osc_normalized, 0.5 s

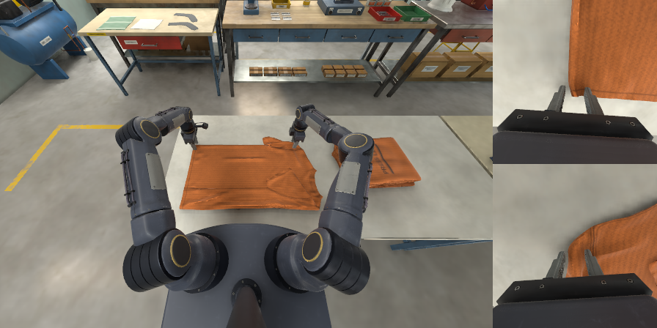R 654 -272 825, 0 -1 -100, -100 1 0, 38. L 643 293 821, 0 0 -100, -100 1 0, 36. Base. Head 0 58. Camera 44 0 1578, 53 0 -85, 0 -100 0

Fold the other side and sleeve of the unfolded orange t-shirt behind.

[-0.004, -0.003, -0.038, 0.000, 0.000, 0.000, 0.31, -0.004, -0.002, -0.044, 0.000, 0.000, 0.000, 0.34, 0.000, 0.000, 0.000, 0.000, 0.000]
